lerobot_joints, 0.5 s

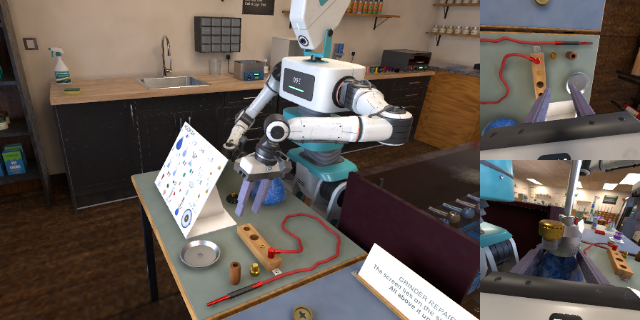R joints 26 26 -61 90 -60 59 -93, 280 104 101, -37 92 -14, 93 37 0, 85. L joints 88 63 -90 90 -90 75 -54, 536 362 177, 21 -12 -97, 97 18 18, 50. Torso joints 381. Base. Camera 907 1040 687, -41 -81 -42, -90 43 3
{"right_j1.pos": 26.2, "right_j2.pos": 25.9, "right_j3.pos": -60.6, "right_j4.pos": 90.3, "right_j5.pos": -59.7, "right_j6.pos": 58.9, "right_j7.pos": -93.1, "right_grip.pos": 67, "left_j1.pos": 88.3, "left_j2.pos": 63.5, "left_j3.pos": -90.2, "left_j4.pos": 90.3, "left_j5.pos": -90.0, "left_j6.pos": 74.6, "left_j7.pos": -53.8, "left_grip.pos": 39, "t1.pos": 380.9, "forward.pos": 0.0, "left.pos": 0.0, "turn_left.pos": 0.0}

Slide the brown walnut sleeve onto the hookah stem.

{"right_j1.pos": 26.2, "right_j2.pos": 25.9, "right_j3.pos": -60.7, "right_j4.pos": 90.0, "right_j5.pos": -59.8, "right_j6.pos": 59.1, "right_j7.pos": -93.3, "right_grip.pos": 63, "left_j1.pos": 81.7, "left_j2.pos": 57.5, "left_j3.pos": -91.1, "left_j4.pos": 66.6, "left_j5.pos": -84.6, "left_j6.pos": 64.4, "left_j7.pos": -29.0, "left_grip.pos": 39, "t1.pos": 380.7, "forward.pos": 0.1, "left.pos": 0.0, "turn_left.pos": 0.0}
